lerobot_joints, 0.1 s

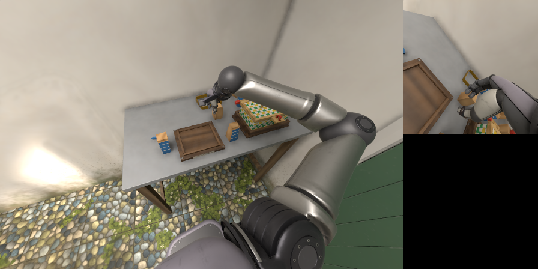R joints 128 74 68 117 -105 -76 50, 485 -260 972, 0 -5 -100, 99 -13 1, 26, tips 12 20 104, 20 58 105, 5 59 105, -9 33 55. Torso joints 669. Base. Head -26 51. Camera 118 -35 1336, 57 -27 -78, -43 -90 0
{"j1.pos": 127.9, "j2.pos": 74.4, "j3.pos": 68.3, "j4.pos": 117.4, "j5.pos": -105.0, "j6.pos": -76.5, "j7.pos": 50.3, "grip.pos": 33, "thumb_x.pos": 12.3, "thumb_y.pos": 19.9, "thumb_z.pos": 104.5, "index_x.pos": 19.6, "index_y.pos": 58.4, "index_z.pos": 105.5, "middle_x.pos": 5.0, "middle_y.pos": 59.2, "middle_z.pos": 105.3, "ring_x.pos": -8.6, "ring_y.pos": 33.5, "ring_z.pos": 55.3, "t1.pos": 669.3, "forward.pos": 0.0, "left.pos": 0.0, "turn_left.pos": 0.0, "pan.pos": -25.6, "tilt.pos": 51.2}

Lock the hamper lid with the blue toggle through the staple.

{"j1.pos": 123.6, "j2.pos": 58.0, "j3.pos": 66.8, "j4.pos": 109.2, "j5.pos": -106.9, "j6.pos": -74.7, "j7.pos": 61.6, "grip.pos": 33, "thumb_x.pos": 12.5, "thumb_y.pos": 19.9, "thumb_z.pos": 104.5, "index_x.pos": 19.7, "index_y.pos": 58.9, "index_z.pos": 105.4, "middle_x.pos": 4.9, "middle_y.pos": 58.6, "middle_z.pos": 105.2, "ring_x.pos": -8.7, "ring_y.pos": 33.7, "ring_z.pos": 54.5, "t1.pos": 669.3, "forward.pos": 0.0, "left.pos": 0.0, "turn_left.pos": 0.0, "pan.pos": -25.6, "tilt.pos": 51.2}
